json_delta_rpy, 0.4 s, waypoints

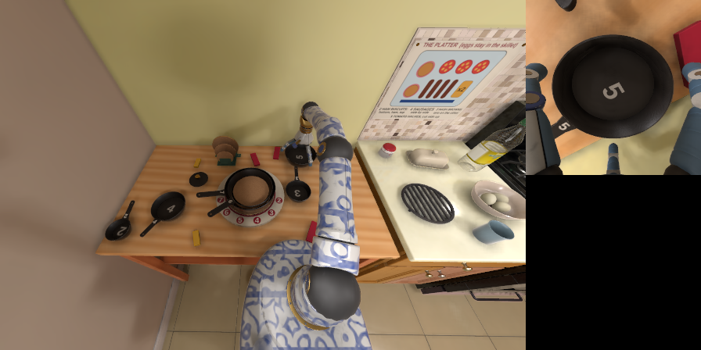R 700 -54 38, 0 -1 -100, 93 36 0, 142, tips 0 -98 136, 87 50 135, -86 50 135. Base. Head 0 52. Camera 16 151 708, 62 0 -78, 0 -100 0

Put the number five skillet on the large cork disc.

{"arm": {"position": {"x": 0.0, "y": 0.1, "z": -5.8}, "rotation": {"roll": 0.0, "pitch": -0.1, "yaw": 0.0}, "thumb": {"thumb_x": 0.0, "thumb_y": 8.2, "thumb_z": 5.4}, "index": {"index_x": -6.9, "index_y": -4.0, "index_z": 5.7}, "middle": {"middle_x": 8.2, "middle_y": -4.2, "middle_z": 6.4}}, "base": {"forward": 0.0, "left": 0.1, "turn_left": 0.0}}
